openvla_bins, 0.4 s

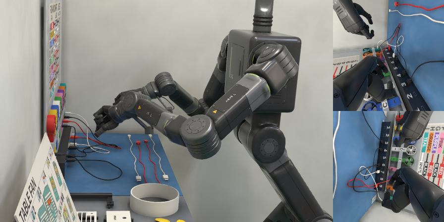R -186 17 1881, -61 47 64, -67 13 -73, 11, tips 17 28 106, 17 66 108, 6 44 74, -9 40 66, -21 39 60. L -249 79 1679, -80 60 7, 9 23 -97, 14, tips 17 -26 106, 17 -68 108, 6 -44 74, -10 -40 66, -21 -39 59. Base. Camera 601, 6 -97 -23

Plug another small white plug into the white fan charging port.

128 128 128 128 128 128 31 128 128 128 128 128 128 128 128 128 128 128 128 128 128 128 130 125 128 128 128 128 39 128 128 128 128 128 128 128 128 128 128 128 128 128 128 128 128 128 128
